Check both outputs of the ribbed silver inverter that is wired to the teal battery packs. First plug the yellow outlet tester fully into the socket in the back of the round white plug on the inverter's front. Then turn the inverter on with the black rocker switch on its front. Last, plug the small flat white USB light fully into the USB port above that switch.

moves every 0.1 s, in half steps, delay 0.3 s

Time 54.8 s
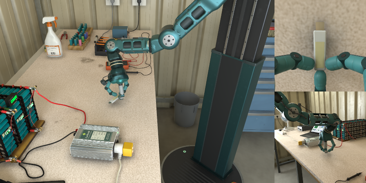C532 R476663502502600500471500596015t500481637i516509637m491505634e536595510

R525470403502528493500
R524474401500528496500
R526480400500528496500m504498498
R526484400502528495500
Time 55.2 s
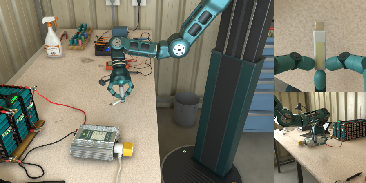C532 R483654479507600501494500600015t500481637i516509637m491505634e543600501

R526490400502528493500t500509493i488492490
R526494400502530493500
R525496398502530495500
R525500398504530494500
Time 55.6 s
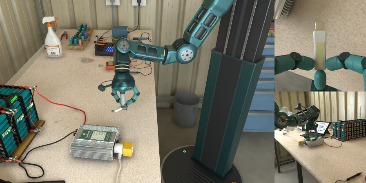C532 R488650461510599501512498599015t500481637i516509637m491505634e547601493

R524506401504532494500
R523514414504530494500i488491490m504498498
R518518431503524497500i488491490m504498499
R511522457501516497500i488491490
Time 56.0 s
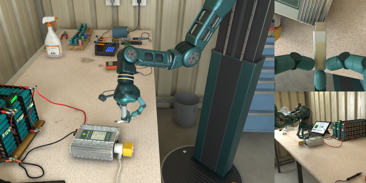C532 R494651437516599501536493593015t500481637i516509637m491505635e549600484

R505522481i488491490
R500520496i488491490
R500516500i488491490m503499498
Rt500510493i488491490m503499498
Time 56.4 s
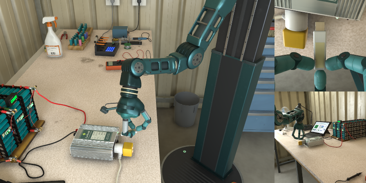C532 R497654427519598501547490588015t500481637i516509637m491505635e549599479

R500502500i488491489m503499498
Ri488491489m503499498
R500500500500502500500i488491489
Ri488491489
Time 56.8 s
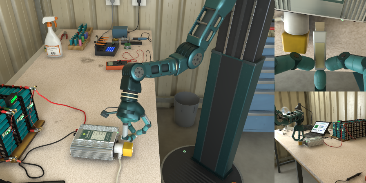C532 R497657427519598500547491588015t500481637i516509637m491505635e549599479

Ri488490489
Ri488490489m503499499
R496500501501498502500i488490489m503499499
R494500502503498503500i488490489m503499499
R494500502503500503500i488490489m503499499
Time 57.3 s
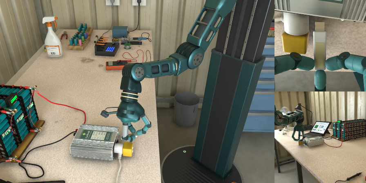C532 R497657427519598500548491587015t500481637i516509637m491505635e549599479

R496500501i488490489m503499499
R498500501501500502500i488490489m502499499
Ri488490489
Ri488490489
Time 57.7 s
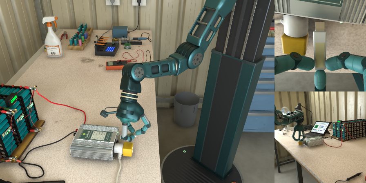C532 R496657427517599502548490587015t500481637i516509637m491505636e549599479

Rt500509494i489491491m501500500
R500498500499500498500t500507495i491492492m500501500
R498498501498500494500i491492492
R496498501500500494500i491492492
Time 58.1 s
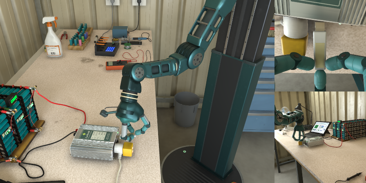C532 R496657427516599502548490587015t500481637i516509637m491505636e549599479

R494500502t500508494i490492491
R496500501499500498500i490492491
Ri491492492
Ri491492492
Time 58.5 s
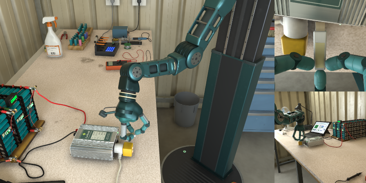C532 R495657427519598502547489587015t500481637i515509637m490505636e547597478

R501496502i491492492
Rt500508495i491492492
R500496504i491492492
Ri491492492
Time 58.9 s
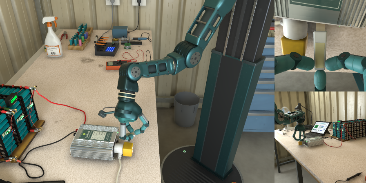C532 R495656427520598501547489587015t500481637i515509637m490505636e547597478

Ri491492492
Ri491492492
Ri491492492
Ri491492492
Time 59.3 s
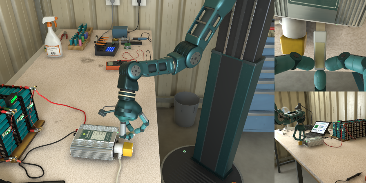C532 R495656428520598501547489587015t500481637i515509637m490506636e547598479

R499502498501502504500i491492492
R500504496501506508500i491492492
R500506496501508513500i491492492
R498508494499508515500i491492492
R498510494499510515500i491492492
R496510495501510515500t500508494i491492492
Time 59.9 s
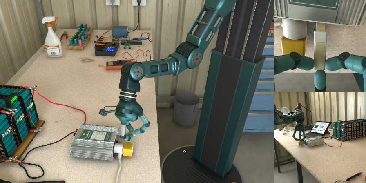C532 R495657427514599501551492585015t500481637i515509636m490506636e550599479

R493510494501510515500t500509494i490491492m501500500
R492510495501510515500t500510493i490490491m502499499
R492508497501508513500i489490491m503499499
R495504498i489490491
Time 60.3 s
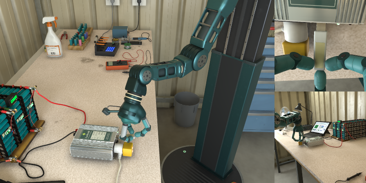C532 R495659426504600501557497582016t500481637i515509636m490506636e555602480

Ri489490491
Ri489490491
Ri489490491
R498500501t500511492i489490491
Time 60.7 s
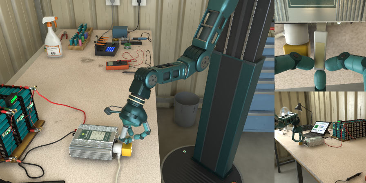C532 R494660425499600501560500580015t500481637i515509636m491505636e557603480

R503498501499498498500i489490491
R503494503501492491500i489490491m502499499
R502490506499484481500t500510493i491491492m501500500
R500486506498480477500i491491492
R501486508498482479500t500508494i492492494m499500500
R500490506499488485500i492492494
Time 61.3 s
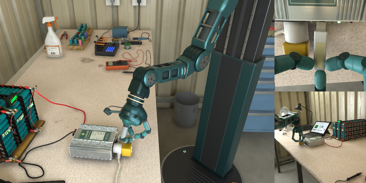C532 R495659426507600501554495584015t500481637i515509636m491505636e554601480

R499496503499494492500i492492494
R500498500t500509494i492491493
Rt500506496i494495496m502499497
Rt500505497i494495496
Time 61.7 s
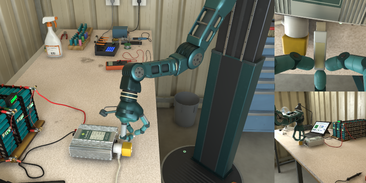C532 R495657427516599501546491588016t500481637i515509637m490506636e549599479

Rt500506497i494495496
R498502501498500501500t500506496i494494495m500500501
R496502501t500507496i493493495m501499500
R496502501t500508495i492493494m502499499
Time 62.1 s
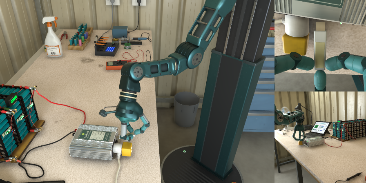C532 R495657427516599501546491588015t500481637i515509637m491505634e549598479

R496500501t500506496i493494495m501500499
Rt500507495i492493494m502499499
R498498501t500508495i492493493m502499498
R500496500i492493494
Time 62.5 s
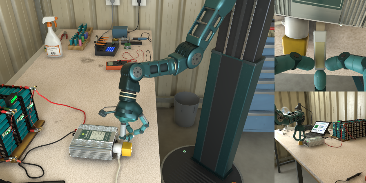C532 R494657427516599500546492588015t500481637i515509637m491505635e548598479

R500496500i492493494
Ri492493494m502499499
Ri492493493
Ri492493493
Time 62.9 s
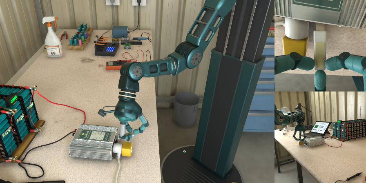C532 R494657427516599500546492588015t500481637i515509637m491505634e548598479

Ri492493493
R500498500501500502500i491493493
R502498499i491493493
R504500499501500502500i491493493
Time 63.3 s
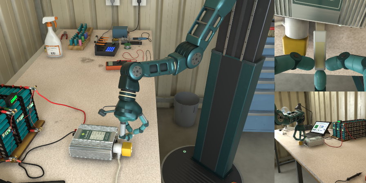C532 R494657427516599500546492588015t500481637i515509637m491505634e548598479

R502498499i491493493
R498496501i491493493
R496496501i491493493
R496498500i491492493
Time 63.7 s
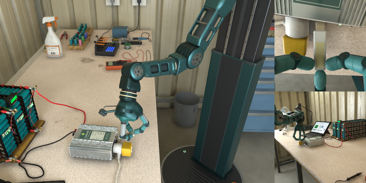C532 R494656427515599501546492588015t500481637i515509637m491505634e549599479

Ri491492493
Ri491492493
R498500501t500508494i491492493
Ri491492493
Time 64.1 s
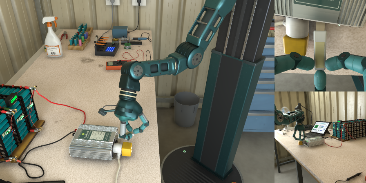C532 R494656427515599501546492588015t500481637i515509637m491505634e549598479

Ri491492493
Rt500509494i490491492m503498498
Rt500510493i488491490m505497497
R502500499i488491490
